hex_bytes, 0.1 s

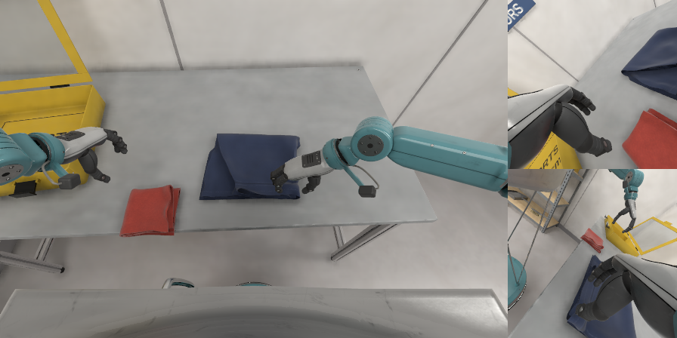R 98 510 261, -7 100 0, -99 -7 8, 48, tips 15 15 124, 21 78 125, 4 79 125. L -329 442 294, 1 100 7, -18 7 -98, 63, tips 15 -8 125, 21 -85 126, 4 -86 125. Base. Head 0 58. Camera 603, 0 85 53, 100 0 0

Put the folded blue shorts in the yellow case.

78E8047BF81A7F18BD7CE7FD7F280280080080080080080087C7858107F78067F8576800800800800800800800800800800800800800800
